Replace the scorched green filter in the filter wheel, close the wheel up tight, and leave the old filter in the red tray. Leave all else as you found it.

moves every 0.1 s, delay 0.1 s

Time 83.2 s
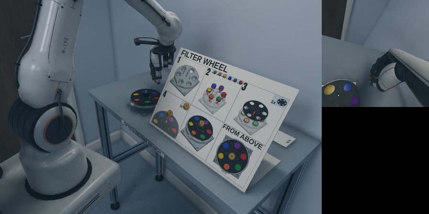C532 R496610502501600501474500596014t520546676i534584679m508580677r486558583l469558574e454499397

R484485454499470501500t503512497i498490497r499502498
R483497452498472501500r499502498l500501499
R484502455498476502500r499502498
R487507465498484502500
R492510478498491502500
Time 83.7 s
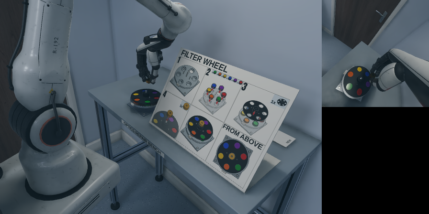C532 R488605479501600502431499572013t521547676i534584679m509579676r485561579l469560572e451496389

R496508489497495502500
R499503497
hold
hold
hold
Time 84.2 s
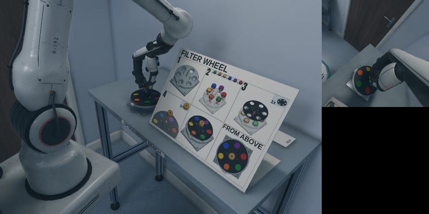C532 R486608475500600500427500568013t521547676i534584679m509579676r485561579l469560572e452497390

R500500498
R501501498
R501502498
R500503499t503511497i497489496m500499500
R499504499
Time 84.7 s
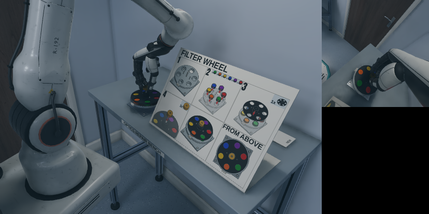C532 R487610475500600500427500568013t521547676i534584679m509579676r485561579l469560572e453497390

R499503499
R500502499
R500502499
R500503499
R499503499
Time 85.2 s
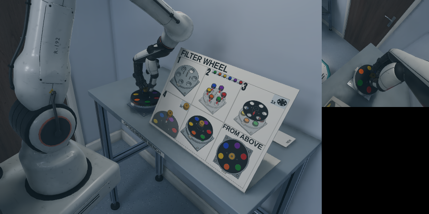C532 R487611475500600500427500568013t521546676i534583678m509579677r485561579l469560572e453497391

R500499499
hold
hold
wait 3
R500500498500511500500
R500500498500523499500
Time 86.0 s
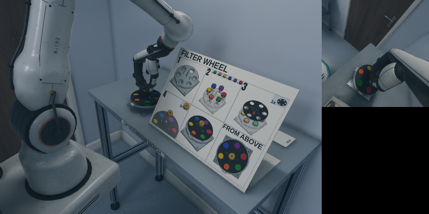C532 R487611475499600499435500576014t521546676i534583678m509579677r485561579l469560572e452497390

R500500498500533499500
R500500498500539499500
R500500497501539499500
R499500497501537498500
R499500498500532498500
